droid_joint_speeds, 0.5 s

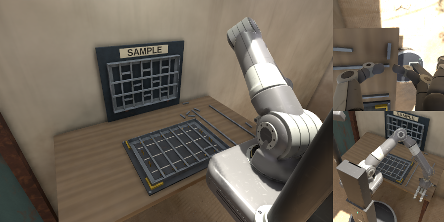R joints 17 59 -52 108 44 57 67, 323 -436 49, -6 1 -100, -100 4 7, 18, tips 0 -22 158, 30 124 157, 0 20 160, -30 125 157. Torso joints 808. Base. Camera -110 457 680, 74 -41 -53, -47 -88 3

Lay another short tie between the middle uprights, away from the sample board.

[0.16, 0.09, 0.05, -0.15, 0.00, 0.03, -0.05, 0.88, 0.000, 0.000, 0.000, 0.000, 0.000, 0.000, 0.000, 0.000, 0.000, 0.000, 0.000, 0.000, 0.000, 0.000, 0.000, 0.000]
